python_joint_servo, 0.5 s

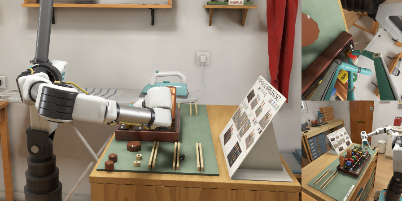R joints 110 63 -115 107 -26 73 84, 398 -79 85, -45 74 -50, -22 44 87, 38, tips 0 54 154, 12 -1 198, -12 1 199. Torso joints 237. Base. Camera 610 -1574 527, -8 97 -23, 100 9 1
arm.servo_j([1.923, 1.100, -2.012, 1.872, -0.461, 1.266, 1.468])
arm.gripper.move(0.038)
arm.move_thumb(0.000, 0.054, 0.154)
arm.move_index(0.012, -0.001, 0.198)
arm.move_middle(-0.012, 0.001, 0.199)
torso.move(0.237)
base.move(0.000, 0.000, 0.000)

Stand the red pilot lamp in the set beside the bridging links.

arm.servo_j([1.919, 1.098, -2.010, 1.869, -0.463, 1.266, 1.467])
arm.gripper.move(0.040)
arm.move_thumb(0.000, 0.053, 0.154)
arm.move_index(-0.012, -0.004, 0.189)
arm.move_middle(0.013, -0.003, 0.190)
